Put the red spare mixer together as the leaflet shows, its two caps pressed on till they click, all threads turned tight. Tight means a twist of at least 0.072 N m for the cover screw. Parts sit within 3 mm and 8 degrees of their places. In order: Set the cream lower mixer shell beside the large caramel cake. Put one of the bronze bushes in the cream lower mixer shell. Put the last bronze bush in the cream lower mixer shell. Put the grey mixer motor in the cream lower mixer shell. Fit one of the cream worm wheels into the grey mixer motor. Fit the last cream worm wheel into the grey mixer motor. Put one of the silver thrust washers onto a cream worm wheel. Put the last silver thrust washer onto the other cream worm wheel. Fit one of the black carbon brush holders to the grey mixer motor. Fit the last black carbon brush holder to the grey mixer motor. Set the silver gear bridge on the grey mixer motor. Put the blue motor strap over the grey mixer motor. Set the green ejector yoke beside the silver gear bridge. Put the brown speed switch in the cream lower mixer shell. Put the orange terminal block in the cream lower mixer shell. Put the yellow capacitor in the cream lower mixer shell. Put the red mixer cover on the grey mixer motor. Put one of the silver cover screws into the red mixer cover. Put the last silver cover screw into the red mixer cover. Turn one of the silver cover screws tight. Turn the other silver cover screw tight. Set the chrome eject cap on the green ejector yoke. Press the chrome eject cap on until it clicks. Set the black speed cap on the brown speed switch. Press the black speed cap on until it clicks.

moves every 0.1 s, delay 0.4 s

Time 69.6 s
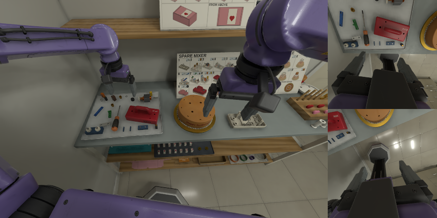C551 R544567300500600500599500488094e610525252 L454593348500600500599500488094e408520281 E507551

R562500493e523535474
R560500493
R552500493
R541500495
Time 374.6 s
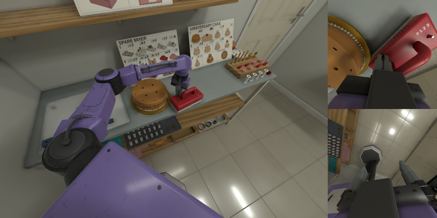C555 R606565254500600500586500448094e619549181 L523639375500600500590500457007e446583341 E531555

L500500500500568500500e502511498
L500500500500568500500
L500500500500568500500e501512497
L500500500500568500500
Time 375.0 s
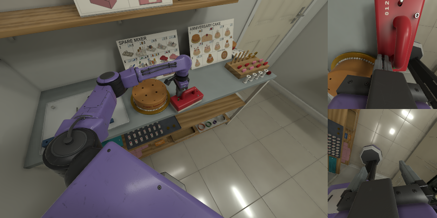C555 R606566254500600500586500448094e619549181 L523639375500600500524500403007e446586340 E531555

L500500500500568500500e502511497
L500500500500564500500
L500500500500546500500
L500500500500525500500
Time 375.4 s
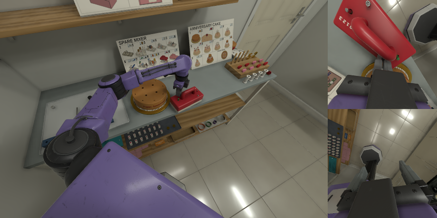C555 R606565254500600500586500448094e619549181 L523639375500600500448500414007e447589340 E531555

hold
hold
hold
hold
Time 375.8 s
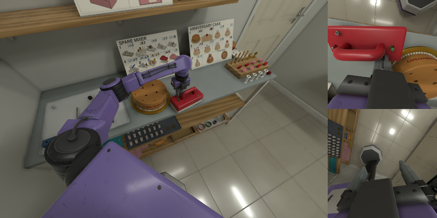C555 R606566254500600500586500448094e619549181 L523640375500600500405500470007e447592339 E531555

L500500500500500500510
L500500500500500500507
hold
hold
L500499500
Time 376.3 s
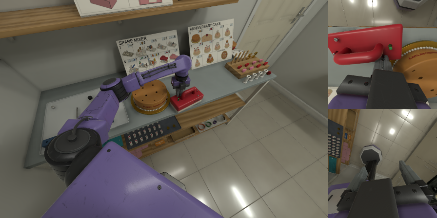C555 R606566254500600500586500448094e619549181 L523640375500600500403500478007e447592339 E531555

L500495500
L499494501500487500500e500498501
L498494503500464500500e498495501
L497497504500442500500e498492502
L498498503500429500500e499489503
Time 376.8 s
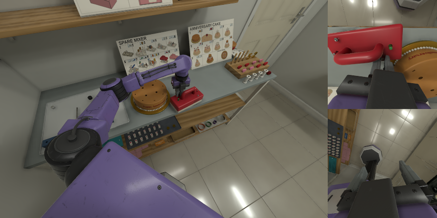C555 R606566254500600500586500448094e619549181 L523639375500600500403500478014e447592339 E531555

L499499501500425500500
L500500500500424500500e497489502
L500500500500424500500
L500500500500423500500e500491502
